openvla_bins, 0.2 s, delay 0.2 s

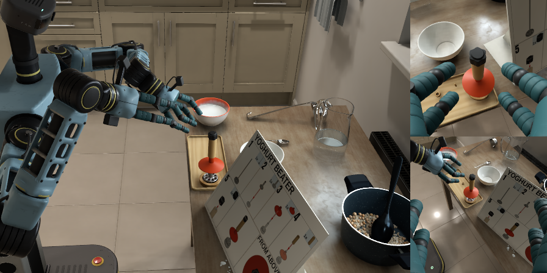R -135 -66 1062, 44 8 89, 87 22 -45, 112, tips 19 -66 131, 19 66 131, -19 66 131, -19 -66 131. L -41 -49 1447, 74 64 23, -24 56 -79, 46, tips 19 31 131, 19 -32 131, -19 -31 131, -19 31 131. Base. Camera 1778, 3 -82 -58

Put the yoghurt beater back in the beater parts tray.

128 128 128 128 128 128 255 128 128 128 128 128 128 128 128 128 128 128 128 128 128 128 128 128 128 106 128 128 128 128 128 128 128 128 128 128 128 128 128 128 128
